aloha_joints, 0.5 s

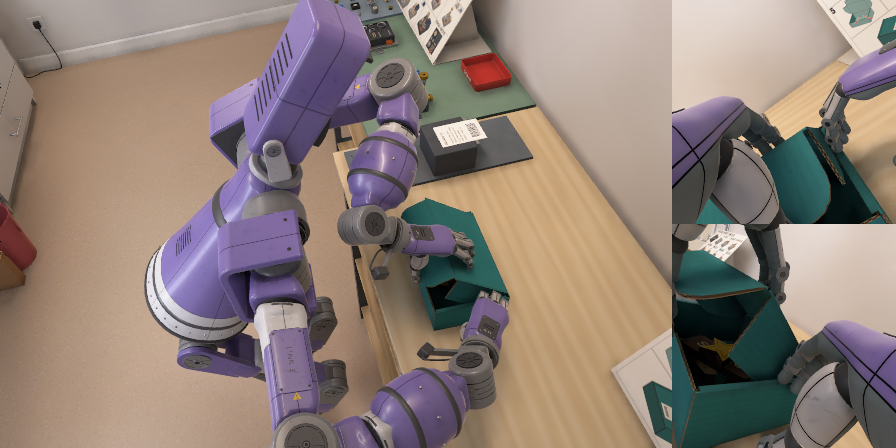R joints 122 95 -104 118 142 -38 -55, 416 -255 929, 7 46 -89, 65 66 39, 53, tips 15 13 125, 21 82 125, 4 80 125, -12 81 122. L joints 142 -13 -95 112 64 -102 124, 377 -171 990, 23 0 -97, -97 -1 -23, 88, tips 15 6 123, 21 -97 125, 3 -97 125, -13 -96 121. Torso joints 361. Base. Camera 159 -756 1898, 3 64 -77, 98 -16 -10
[2.487, -0.229, -1.656, 1.957, 1.126, -1.788, 2.168, 0.92, 0.015, 0.006, 0.123, 0.021, -0.097, 0.125, 0.003, -0.097, 0.125, -0.013, -0.096, 0.121, 2.134, 1.662, -1.815, 2.051, 2.486, -0.671, -0.956, 0.55, 0.015, 0.013, 0.125, 0.021, 0.082, 0.125, 0.004, 0.080, 0.125, -0.012, 0.081, 0.122, 0.361, 0.000, 0.000, 0.000]

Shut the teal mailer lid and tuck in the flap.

[2.378, -0.138, -1.653, 1.815, 1.164, -1.655, 1.962, 0.72, 0.015, -0.007, 0.125, 0.021, -0.091, 0.126, 0.004, -0.094, 0.125, -0.013, -0.095, 0.122, 2.129, 1.653, -1.816, 2.048, 2.469, -0.671, -0.943, 0.52, 0.015, 0.014, 0.125, 0.020, 0.076, 0.125, 0.004, 0.080, 0.125, -0.013, 0.081, 0.122, 0.361, 0.000, 0.000, 0.000]
